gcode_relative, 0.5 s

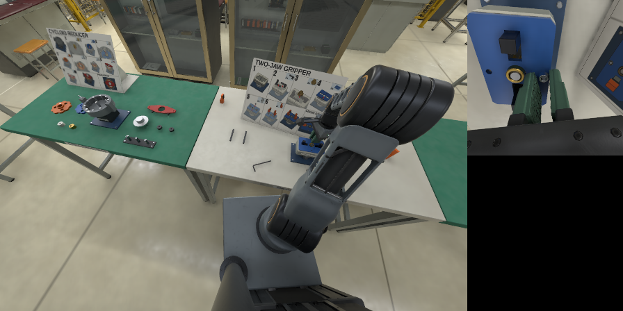R 410 -226 98, 1 -1 -100, 100 -1 1, 14. Base. Camera 7 163 661, 51 -3 -86, -5 -100 0

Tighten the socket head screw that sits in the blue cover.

G91 G1 X11.4 Y7.5 Z0.2 A-0.1 B0.7 C63.9 S14.0
